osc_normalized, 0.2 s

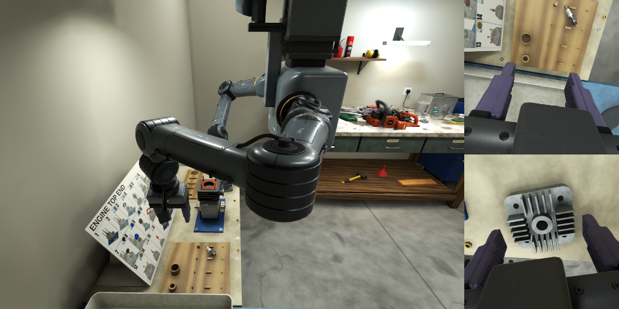R 286 -238 51, 0 0 -100, 26 -96 0, 94. L 400 325 303, -1 -26 -97, -100 0 1, 62. Base. Camera 228 833 772, 1 -89 -46, -100 -2 0

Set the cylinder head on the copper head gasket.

[-0.002, -0.003, -0.004, -0.002, -0.003, -0.005, -1.00, 0.000, 0.000, 0.000, 0.000, 0.000, 0.000, -0.31, 0.000, 0.000, 0.000]
